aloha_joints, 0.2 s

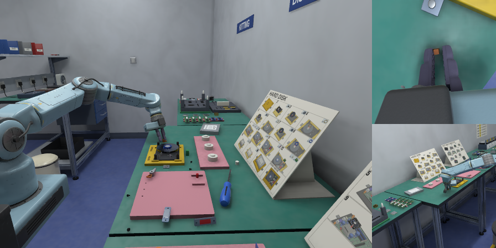R joints 8 77 -63 65 9 83 68, 524 -416 839, -44 -29 -85, -54 84 0, 12. Torso joints 502. Base. Camera -508 -496 1219, 96 -3 -29, -3 -100 0
[0.134, 1.349, -1.106, 1.143, 0.152, 1.442, 1.193, 0.17, 0.502, 0.000, 0.000, 0.000]

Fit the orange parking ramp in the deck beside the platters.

[0.134, 1.349, -1.106, 1.144, 0.152, 1.441, 1.193, 0.17, 0.502, 0.000, 0.000, 0.000]
